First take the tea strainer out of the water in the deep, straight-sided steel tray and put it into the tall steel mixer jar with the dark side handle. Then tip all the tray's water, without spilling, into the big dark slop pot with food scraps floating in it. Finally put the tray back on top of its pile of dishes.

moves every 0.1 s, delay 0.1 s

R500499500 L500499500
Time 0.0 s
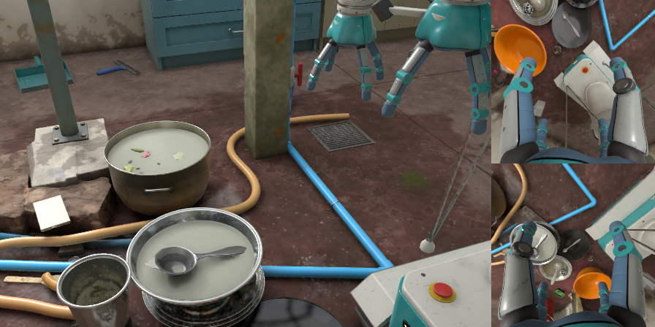C533 R546586455500600500532500405126t500427623i572500623m500572623r428500623e570530524 L562565386501600500468500595126t500573623i573500623m500427623r427500623e561516314

R501501500 L500500500
R501505500e496500501 L501505500e498504500
R501510500e493504502 L501511500e496509500
R500515500e504525498 L500516500e495516500
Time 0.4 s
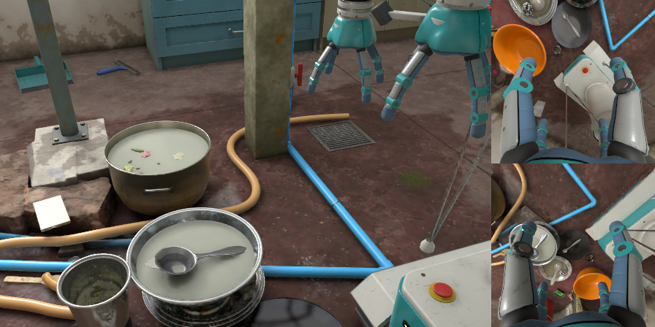C533 R546588455500600500532500405126t500427623i572500623m500572623r428500623e570530524 L562567386501600500468500595126t500573623i573500623m500427623r427500623e561517314

R500520498500499500500e540573480 L501520500e494520500
R504527501501500498500e554586470 L501524501500500499500e495523500
R507530504502501496500e534555480 L501524501e495524500
R505527503502500497500e510528494 L500521500e495522500
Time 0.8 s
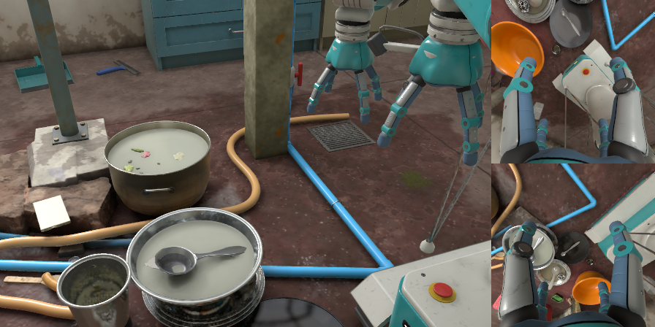C533 R547599455502600500532499405126t500427623i572500623m500572623r428500623e582554517 L562578386502600501468500595126t500573623i573500623m500427623r427500623e558525314

R504523502501500497500e501520499 L500518500e495521500
R505523501501501497500e501519500 L501518500e495521500
R505522501501500497500e500518500 L501517501e495521500
R505521502501500497500e500518501 L500516501e494521500
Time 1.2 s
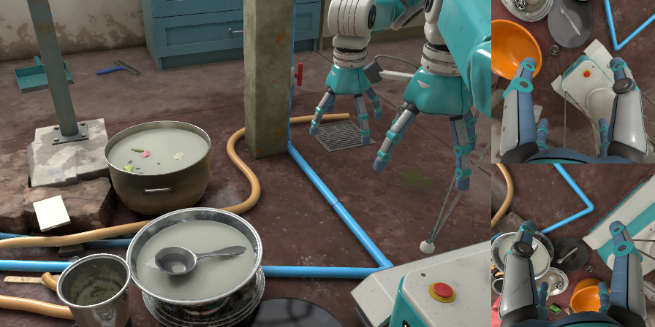C533 R549610456507600502532500405126t500427623i572500623m500572623r428500623e585565515 L562587386502600501468500595126t500573623i573500623m500427623r427500623e556535314

R505522502501500497500e500519501 L500518500e494522500
R506524502501500497500e501519500 L501520500e494523500
R506525502501500497500e501519500 L501519500e494523500
R506525502501500496500e500519500 L501519500e494524500
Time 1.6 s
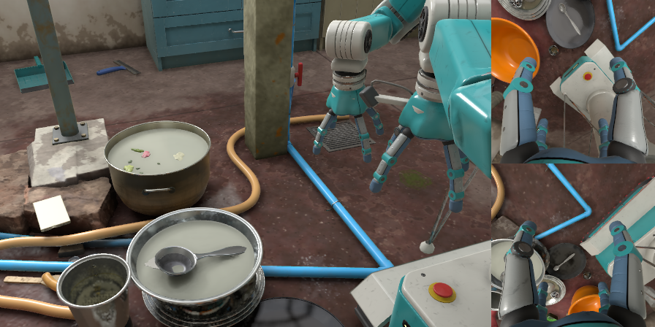C533 R552621457512599504532500405126t500427623i572500623m500572623r428500623e585573515 L562595386502600501468500595126t500573623i573500623m500427623r427500623e554545314

R506524502501500496500e500519500 L500519500e494524500
R506522502501500497500e500519500 L500517500e494523501
R507524502501500497500e501519500 L500518501e494523501
R507523502502500496500e500518500 L500518501e494523501
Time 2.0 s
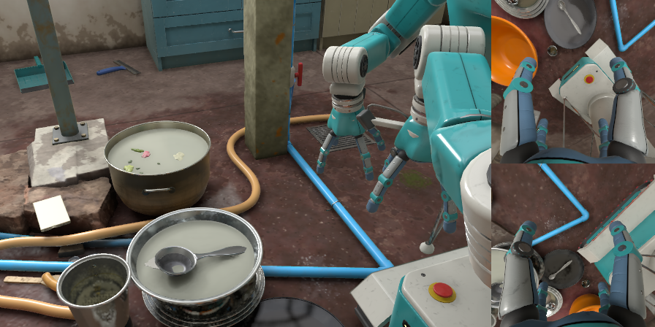C533 R554632458518598505532499405126t500427623i572500623m500572623r428500623e585582515 L562604386502600500468500595126t500573623i573500623m500427623r427500623e551555315

R507521502501500496500e500517500 L501517500e494522501
R507521502501500497500e500517501 L501517500e493521501
R506519502501500497500e500517501 L500515500500500501500e492521501
R505512502501500498500e499515501 L500509500e493517502
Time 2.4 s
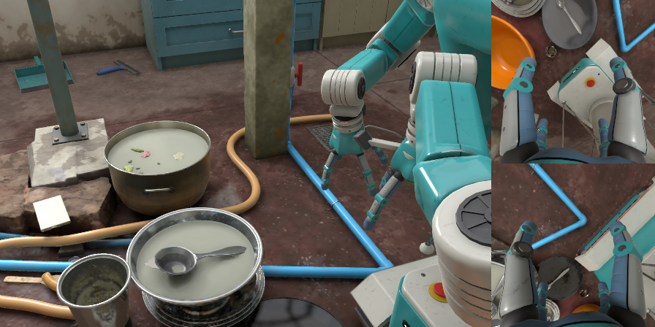C533 R558642459523597507532500405126t500427623i572500623m500572623r428500623e585590515 L562613386502600500468500595126t500573623i573500623m500427623r427500623e548565315

R503505501e500508500 L500503500500500501500
L500499500
hold
R500500500500500499500
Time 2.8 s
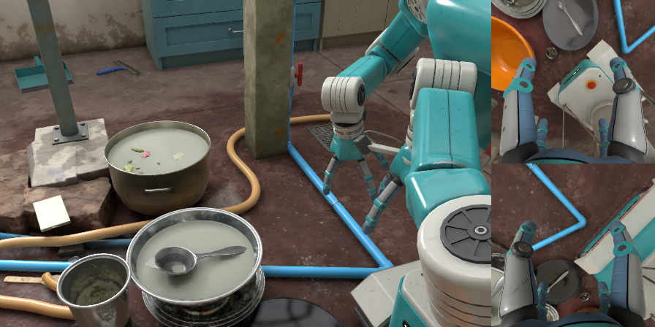C533 R558645459524597508532500405126t500427623i572500623m500572623r428500623e585594516 L562614386501600501469500595126t500573623i573500623m500427623r427500623e546569316

hold
hold
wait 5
Rt500501500i499500500m500499500r501500500
R496500500500501501500t500509500i491500500m500491500r509500500e495499501
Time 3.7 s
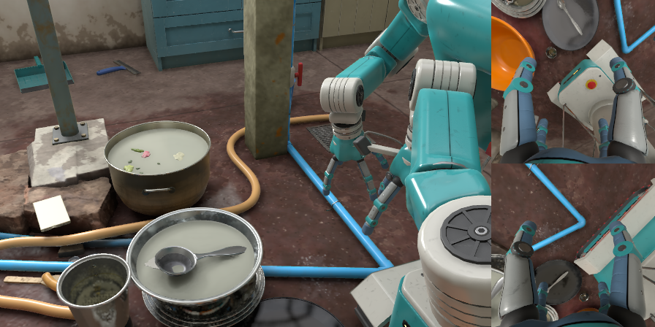C533 R558645459525597508532499405126t500427623i572500623m500572623r428500623e585594515 L562614386501600501468500595126t500573623i573500623m500427623r427500623e546569316

R490501498500502501500t500512500i488500500m500488500r512500500e488499501
R480503496500504502500t500511500i489500500m500489500r511500500e476497501
R470505495501507503500t500505500i498500500m500498500r502500500e465495501
R460508494501509504500t500510502i483500502m500483502r517500502e459495499
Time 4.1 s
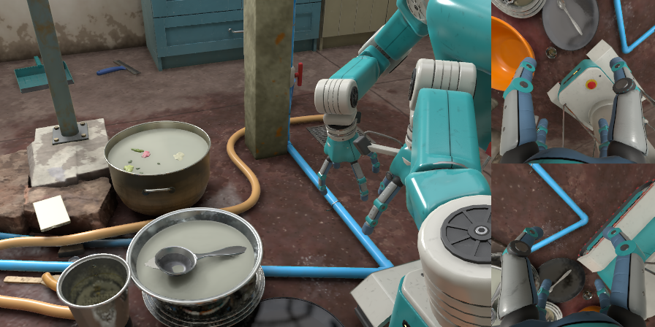C533 R553646458523597507529500404109t500439623i561500624m500561624r439500624e579593516 L562614386501600501468500595126t500573623i573500623m500427623r427500623e546569316

R453508492500510504500t500498500i497500500m500497500r503500500e464502492
R451508491500510504500t500499499i499500499m500499499r501500499
R451509490501510505500t500498499i500500499m500500499r500500499
R450510491501510505500t500513500i481500499m500481499r519500499
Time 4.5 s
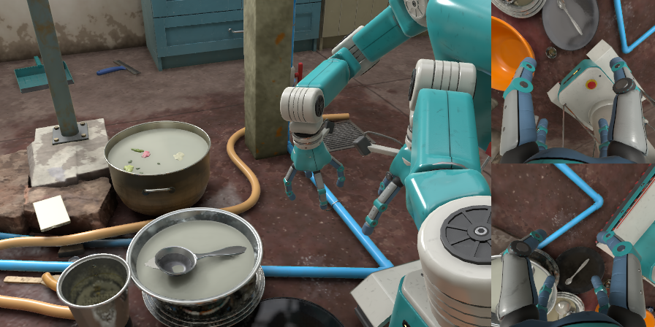C533 R534650455519598505515502401100t500441624i555500624m500555624r445500624e563594512 L562614386501600501468500595126t500573623i573500623m500427623r427500623e546569316

R450509491501510505500t500501499i502500499m500502499r498500499
R451509491501511505500t500498499
R451509491501511505500
R450509491501510506500
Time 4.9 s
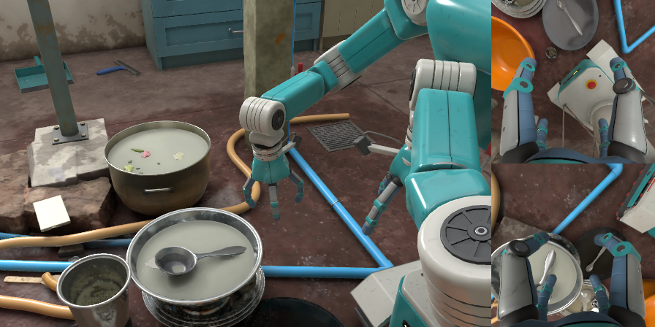C533 R511655450513599504498504400093t500445623i552500624m500552624r448500624e552599503 L562614386501600501468500595126t500573623i573500623m500427623r427500623e546569316

R450509491501510506500
R451509491501510505500
R451508491500510505500
R451508491501510505500
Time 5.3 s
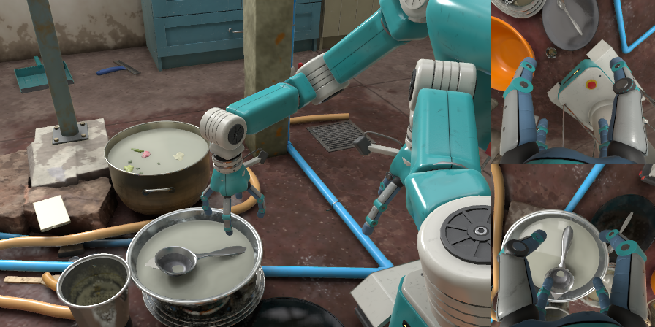C533 R488659446506600504482505402101t500443623i557500623m500557623r443500623e540601492 L562614386501600501468500595126t500573623i573500623m500427623r427500623e546569316

R453508491501510505500
R459507492501509505500
R467506494501507504500
R477503496500505503500
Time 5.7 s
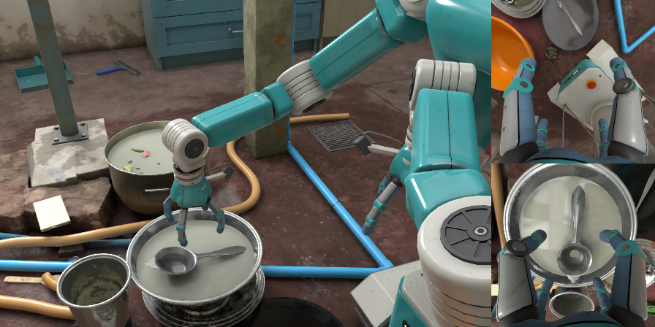C533 R468663442500600504467504406101t500443623i557500623m500557623r443500623e529600478 L562614386501600501468500595126t500573623i573500623m500427623r427500623e546569316

R486501498500503502500
R494500500
hold
hold
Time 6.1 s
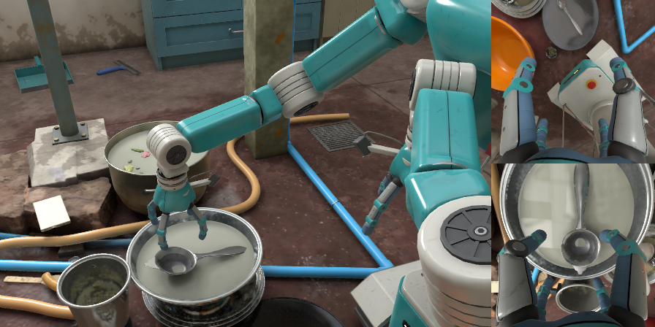C533 R460665441498600505462504408101t500443623i557500623m500557623r443500623e524599472 L562614386501600501468500595126t500573623i573500623m500427623r427500623e546569316

hold
hold
R500497500
hold
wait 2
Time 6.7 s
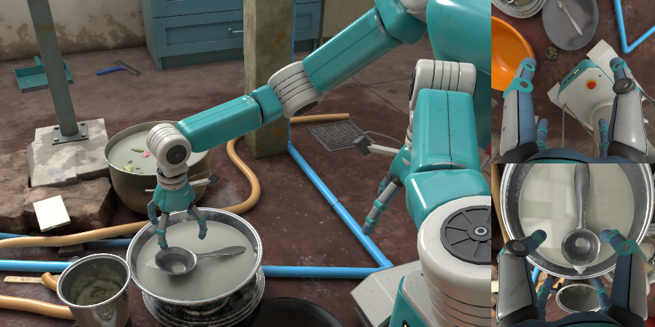C533 R460664441498600505462504408101t500443623i557500623m500557623r443500623e525599473 L562614386501600501468500595126t500573623i573500623m500427623r427500623e546569316

R500502499
R500507498499500500500
R500516496498499499500
R500523495498498499500
R500526494498497499500
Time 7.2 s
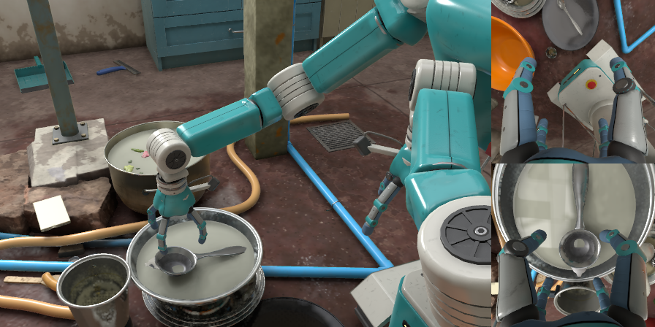C533 R460669440499600503463502407101t500443623i557500623m500557623r443500623e524599470 L562614386501600501468500595126t500573623i573500623m500427623r427500623e546569316

R499525494
R499520496499499500500
R500515498499499500500
R500512499
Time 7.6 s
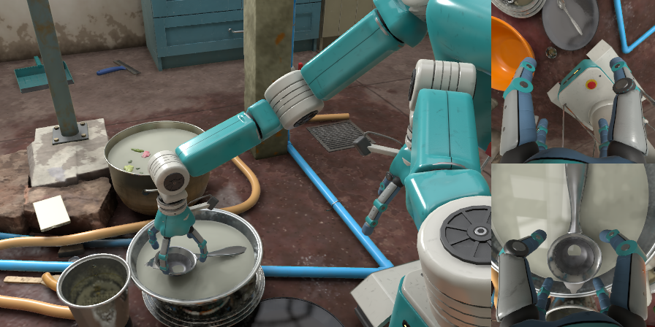C533 R459680438500600501465501406101t500443623i557500623m500557623r443500623e523600462 L562614386501600501468500595126t500573623i573500623m500427623r427500623e546569316

R500511499
R501509500
R501506501
R500502500
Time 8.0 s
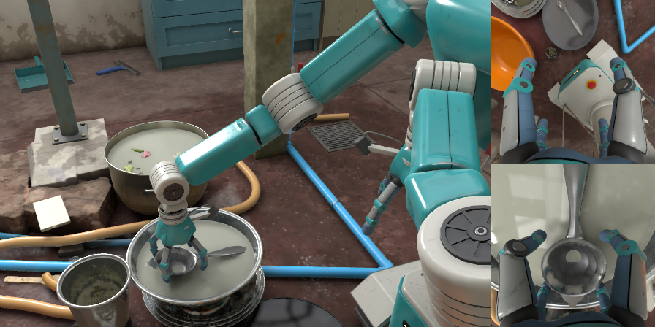C533 R459686438500600500466500406101t500443623i557500623m500557623r443500623e521599457 L562614386501600501468500595126t500573623i573500623m500427623r427500623e546569316

hold
hold
Rt500508500i495500500m500495500r505500500
Rt500516500i487500500m500487500r513500500
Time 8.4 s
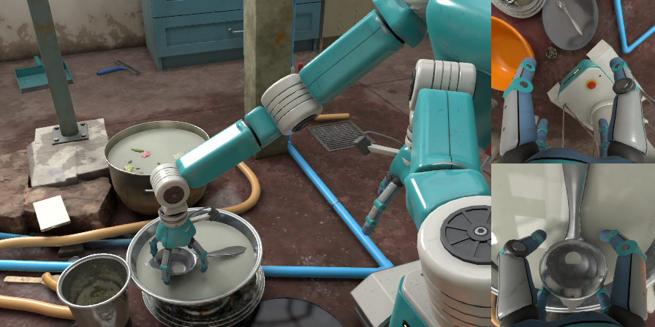C533 R459687437500600500466500406101t500443623i557500623m500557623r443500623e521599456 L562614386501600501468500595126t500573623i573500623m500427623r427500623e546569316

Rt500514500
Rt500507500i488500500m500488500r512500500
Ri488500500m500488500r512500500
Rt500497500i488500500m500500501r512500500
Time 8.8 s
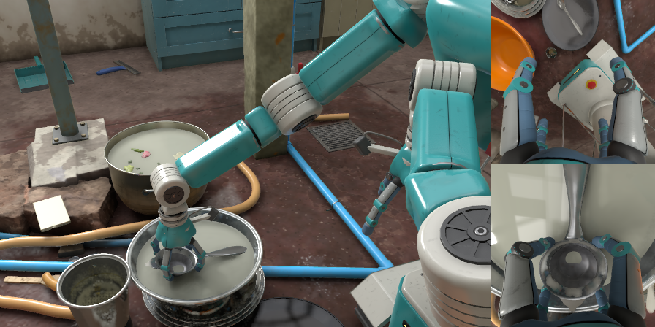C533 R459687438500600500466500406074t500457623i543500623m500544623r456500623e521599456 L562614386501600501468500595126t500573623i573500623m500427623r427500623e546569316

Rt500495500i498500500m500498500r502500500
Rt500499500i493500499m500492499r507500499
Rt500506500i487500497m500484497r513500497
Rt500509499i485500496m500484496r514500496
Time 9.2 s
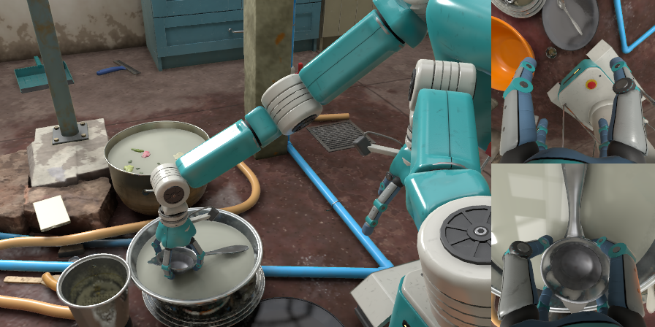C533 R459687438500600500466500406071t500454623i538500623m500538623r463500623e521599456 L562614386501600501468500595126t500573623i573500623m500427623r427500623e546569316

Rt500514498i482500496m500483496r517500496
Rt500513498r516500497
Rt500512498r514500497
hold
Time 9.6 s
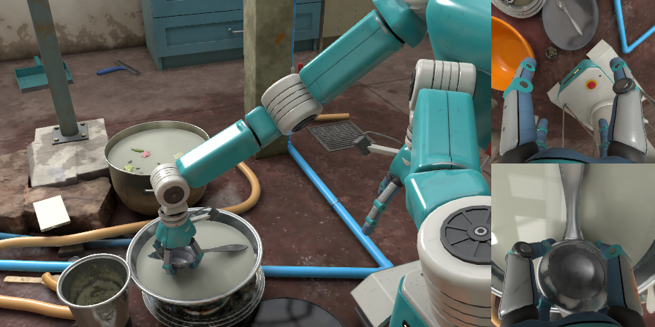C533 R459687438500600500466500406056t500459623i530500621m500529621r470500622e521599456 L562614386501600501468500595126t500573623i573500623m500427623r427500623e546569316

Ri488499497
Ri488499497r514499496
hold
hold
R500493500i488499498r513499497
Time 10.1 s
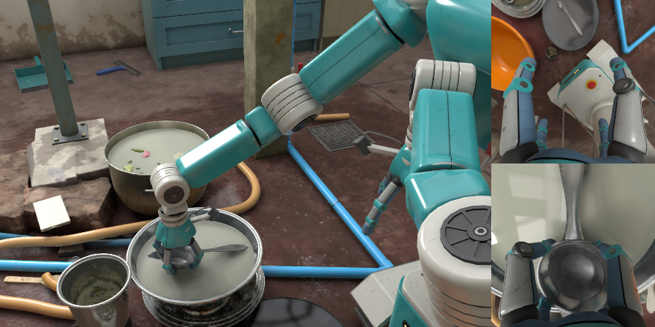C533 R459687438500600500466500406055t500460622i529500621m500529621r470500621e521599456 L562614386501600501468500595126t500573623i573500623m500427623r427500623e546569316

R500486500i488499498r513499497
R499476500i488498497r513498496
R499467499499500502500i488498497r514498496
R497460500498501506500i488498497r514498496
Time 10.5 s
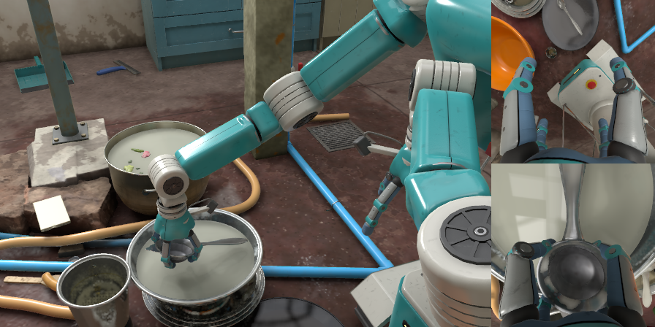C533 R459679437499600500466500406055t500460622i530500621m500529621r470500621e522600461 L562614386501600501468500595126t500573623i573500623m500427623r427500623e546569316

R495458500496502509500i488498497r513498496
R492459498495502513500i488498497r513498496
R490461497495502516500i488498497r513498496
R489464497494502517500i488498498m499490498r513498497
